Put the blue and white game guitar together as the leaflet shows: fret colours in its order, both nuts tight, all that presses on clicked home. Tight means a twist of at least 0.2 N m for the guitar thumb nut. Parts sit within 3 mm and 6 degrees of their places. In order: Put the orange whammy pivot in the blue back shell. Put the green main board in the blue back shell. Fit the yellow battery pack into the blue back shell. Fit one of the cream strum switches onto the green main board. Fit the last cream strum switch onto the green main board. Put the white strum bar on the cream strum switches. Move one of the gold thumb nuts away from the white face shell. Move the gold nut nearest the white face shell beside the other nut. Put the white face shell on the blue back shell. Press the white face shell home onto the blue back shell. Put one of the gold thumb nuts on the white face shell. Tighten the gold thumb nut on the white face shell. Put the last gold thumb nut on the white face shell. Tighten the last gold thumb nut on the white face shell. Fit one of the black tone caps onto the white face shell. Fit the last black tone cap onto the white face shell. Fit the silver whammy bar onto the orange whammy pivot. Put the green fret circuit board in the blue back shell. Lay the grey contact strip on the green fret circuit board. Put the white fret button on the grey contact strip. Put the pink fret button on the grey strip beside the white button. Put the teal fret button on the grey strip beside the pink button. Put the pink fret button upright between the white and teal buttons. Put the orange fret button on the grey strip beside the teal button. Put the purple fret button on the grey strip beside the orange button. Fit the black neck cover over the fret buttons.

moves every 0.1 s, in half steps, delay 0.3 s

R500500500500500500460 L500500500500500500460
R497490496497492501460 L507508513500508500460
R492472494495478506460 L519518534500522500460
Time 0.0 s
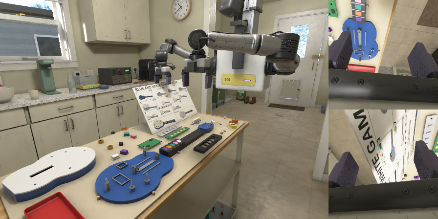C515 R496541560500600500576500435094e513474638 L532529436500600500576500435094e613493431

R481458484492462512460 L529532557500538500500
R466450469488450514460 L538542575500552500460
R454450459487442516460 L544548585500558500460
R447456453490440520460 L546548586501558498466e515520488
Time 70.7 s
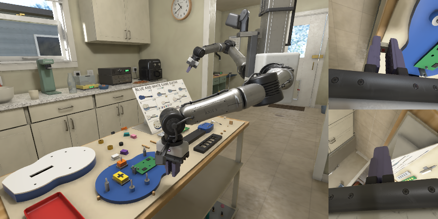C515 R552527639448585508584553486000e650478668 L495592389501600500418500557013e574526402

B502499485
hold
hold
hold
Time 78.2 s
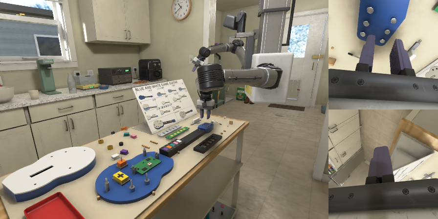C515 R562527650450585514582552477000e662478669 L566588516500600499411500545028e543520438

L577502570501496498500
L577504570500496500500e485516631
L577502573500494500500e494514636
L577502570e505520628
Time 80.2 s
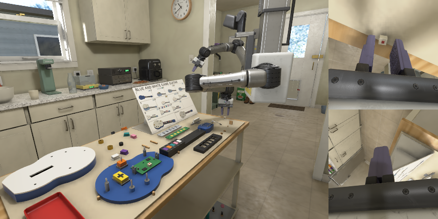C515 R562527650449585514582552477000e662478669 L605600554500600500407500537028e541536506

hold
hold
hold
L500500500500500500472
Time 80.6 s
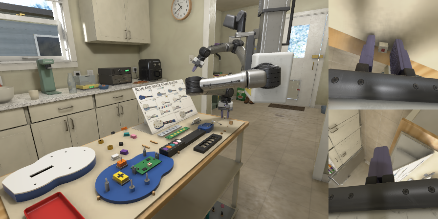C515 R562527650449585514582552477000e662478669 L605604554500600500407500537028e541539506

hold
hold
hold
hold
hold
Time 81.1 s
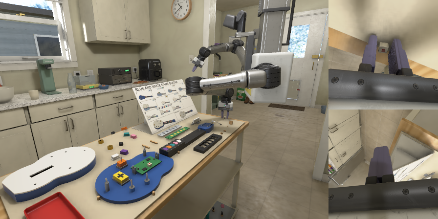C515 R562527650449585514582552477000e662478669 L605604554500600500407500537013e541539506

L500498500
L500488500
L496474498
L489452490502502501500
L479436476500504500500
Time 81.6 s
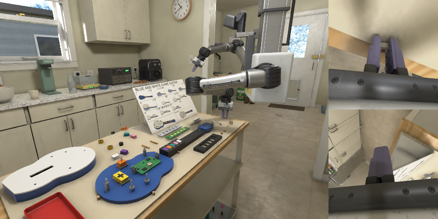C515 R562527650449585514582552477000e662478669 L605603554500600500407500537013e541538506

L460442455500504500500
L442458437500504500500
L434476426498504499500
L432488423498506499500
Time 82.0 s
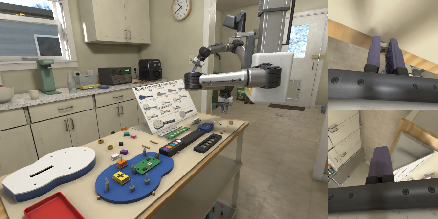C515 R562527650449585514582552477000e662478670 L599590547500600501408500540013e538529498

L430494422500506500500
L430494422500504500500
L430494422499504502500
L429494424499504502500
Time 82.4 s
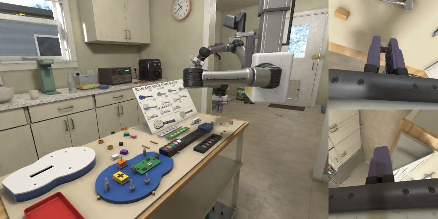C515 R562527650449585514582552477000e663478670 L585587532500600501410500543013e535523470

L429494424500504500500e542478378
L431494425500504500500
L430494422499504502500
L430494422497504501500
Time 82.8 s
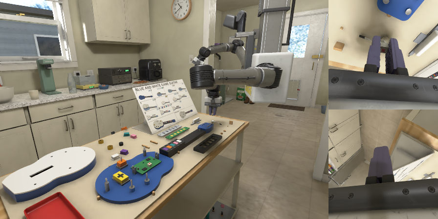C515 R562528650449585514582552477000e663478670 L570586515500600501411500546013e542519441

L430494422498504499500
L429494424500506500500
L429494424499506502500
L429494424499504502500
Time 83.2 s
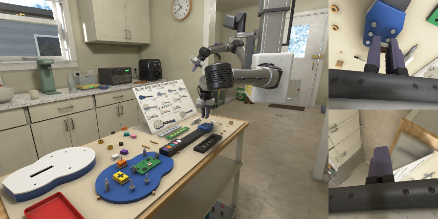C515 R562527650449585514582552477000e663478669 L554585498501600500413501549013e554518419

L429494424499504502500e545498456
L429494424499504502500
L431494425500504500500
L432496423500506500500
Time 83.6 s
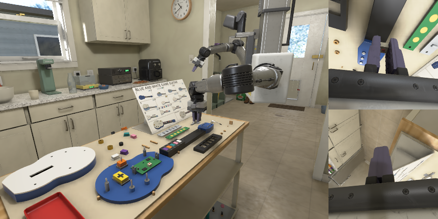C515 R562527650449585514582552477000e662478670 L536583479500600500415500552013e566519406

L430494422
L429494424499504502500
L429494424499506502500
L429494424
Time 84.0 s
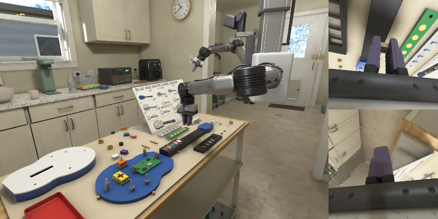C515 R562528650449585514582552477000e662478670 L521582462501600501417500555013e572520401

L429494424499504502500e496496504
L429494424497506501500e488492510
L429492424e481492515
L428494425500504500500
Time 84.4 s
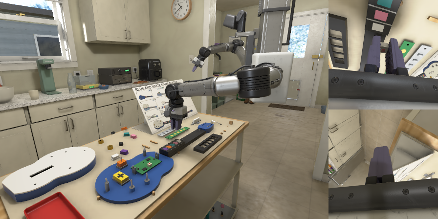C515 R562528650449585514582552477000e662478669 L508581447500600501418500558013e573520400

L428496425499506502500
L429500424
L430516426499504502500
L435534433499506502500
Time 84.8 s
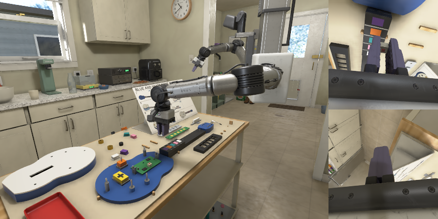C515 R562527650449585514582552477000e662478669 L492579430501600501421500561013e568520404

L445556445
L458568459497504501500
L472560475
L486542488499502502500
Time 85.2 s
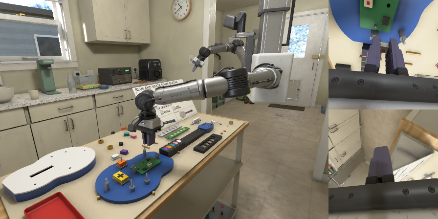C515 R562527650449585514582552477000e662478669 L477588414500600501423500564013e558524413

L493522496
hold
hold
hold
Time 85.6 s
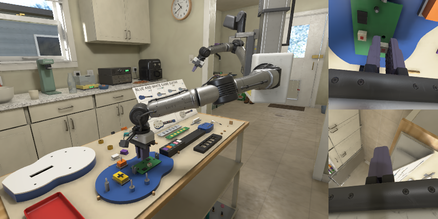C515 R562527650449585514582552477000e662478669 L474596411500600500424500565013e554530420

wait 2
L500508500
L500516500
L501520503
L499518502
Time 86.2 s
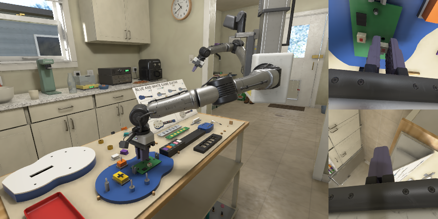C515 R562527650449585514582552477000e663478669 L474596411500600500424500565013e553531420

L500516500e492504507
L500516500e492502507
L500516500
L502520501
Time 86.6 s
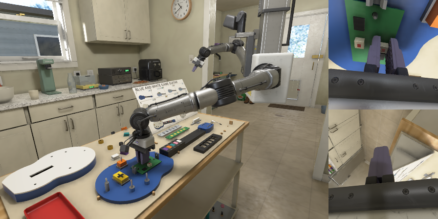C515 R562527650449585514582552477000e662478669 L474600411500600500424500565013e553533421

hold
L501516498498500499500
L501508498
L500500500
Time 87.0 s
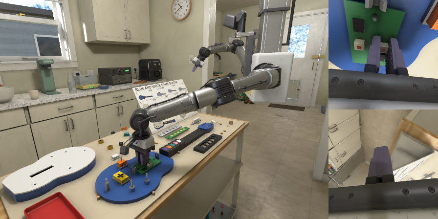C515 R562528650449585514582552477000e662478669 L474600411500600501424500565013e552532421

L500498500
hold
hold
hold
